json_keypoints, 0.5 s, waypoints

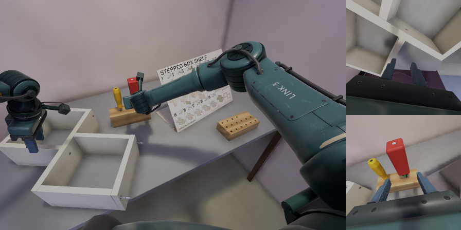R 690 -99 165, 84 -3 -54, -4 -100 0, 70. L 563 248 176, 5 30 -95, -99 15 0, 40. Base. Head -22 42. Camera 107 -31 582, 69 -28 -67, -37 -93 0
{"right": {"points": [588.8, -94.5, 229.3, 691.9, -53.9, 165.0, 688.2, -143.5, 165.0]}, "left": {"points": [557.5, 212.3, 290.5, 533.5, 252.6, 176.1, 592.6, 243.6, 176.2]}, "base": [0.0, 0.0, 0.000], "head": [-0.382, 0.733]}

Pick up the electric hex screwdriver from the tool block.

{"right": {"points": [666.5, -97.8, 219.0, 769.8, -56.8, 155.3, 766.5, -146.5, 155.5]}, "left": {"points": [557.2, 212.3, 289.7, 533.1, 252.6, 175.3, 592.2, 243.6, 175.3]}, "base": [-0.1, 0.2, -0.001]}
